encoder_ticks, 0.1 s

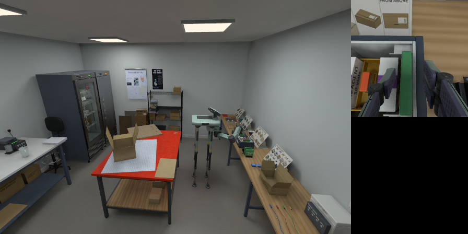R joints 68 98 -66 127 -102 86 61, 723 -25 1001, 60 -1 -80, -1 -100 0, 43. Torso joints 618. Base. Camera -295 -2616 2255, -8 94 -33, 100 8 0
2826,3163,1293,3493,890,3022,2742,43,618,0,0,2048

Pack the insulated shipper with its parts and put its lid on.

2877,3162,1340,3479,926,3026,2679,45,618,0,0,2048
